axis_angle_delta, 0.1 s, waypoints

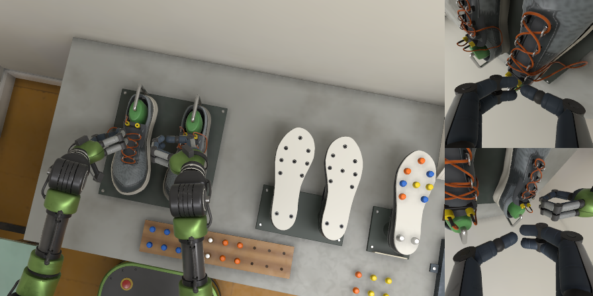R 645 -3 194, 46 70 -55, -57 70 42, 3, tips 0 -10 130, 12 10 130, -12 9 131. L 646 124 133, 63 -48 -61, 1 79 -61, 3, tips 0 11 129, 12 -10 131, -12 -9 130. Base. Camera 489 -206 1452, 13 4 -99, 19 -98 -1

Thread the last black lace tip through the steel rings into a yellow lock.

right position: 0.0 0.0 -0.1; gripper: 0.3; thumb: 0.0 -0.1 0.0; index: 0.0 0.0 0.0; middle: 0.0 0.0 0.0
left position: 0.1 -0.5 0.2; rotation: 0.73 -0.14 -0.67 34.6; thumb: 0.0 0.0 0.0; index: 0.0 0.0 0.0; middle: 0.0 0.0 0.0
base: 0.0 0.0 0.0
